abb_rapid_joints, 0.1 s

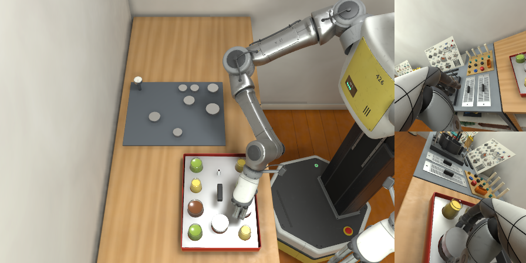R joints 67 19 -90 102 30 -58 66, 537 166 65, 0 0 -100, 69 73 0, 53, tips 13 15 134, 26 84 135, 7 84 135, -11 47 60. L joints 66 131 -65 133 -91 52 -133, 384 449 362, 0 0 -100, -95 -30 0, 104, tips 9 10 133, 25 -112 135, 6 -113 135, -11 -113 131. Torso joints 791. Base. Camera 809 595 1268, -13 -54 -83, -97 24 0
T_ROB_R: MoveAbsJ [66.5,19.1,-89.5,101.7,29.7,-57.7,66.3], vmax, fine, tool0;
T_ROB_R: g_MoveTo 52.7;
T_ROB_R: Set_thumb [12.8,15.2,133.7];
T_ROB_R: Set_index [25.8,84.2,135.1];
T_ROB_R: Set_middle [6.9,84.1,135.1];
T_ROB_R: Set_ring [-10.8,46.8,60.4];
T_ROB_L: MoveAbsJ [66.2,131.3,-65.0,132.9,-91.3,51.7,-132.7], vmax, fine, tool0;
T_ROB_L: g_MoveTo 103.7;
T_ROB_L: Set_thumb [8.8,9.9,133.1];
T_ROB_L: Set_index [24.9,-112.5,134.8];
T_ROB_L: Set_middle [6.5,-112.6,135.3];
T_ROB_L: Set_ring [-11.4,-113.2,131.3];
Set_torso [791.1];
Set_base [0.0,0.0,0.0];

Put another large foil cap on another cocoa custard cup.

T_ROB_R: MoveAbsJ [66.5,19.2,-89.5,101.9,29.9,-57.8,66.3], vmax, fine, tool0;
T_ROB_R: g_MoveTo 53.8;
T_ROB_R: Set_thumb [12.8,14.4,133.6];
T_ROB_R: Set_index [25.8,85.1,135.2];
T_ROB_R: Set_middle [6.9,85.1,135.1];
T_ROB_R: Set_ring [-10.8,46.9,60.4];
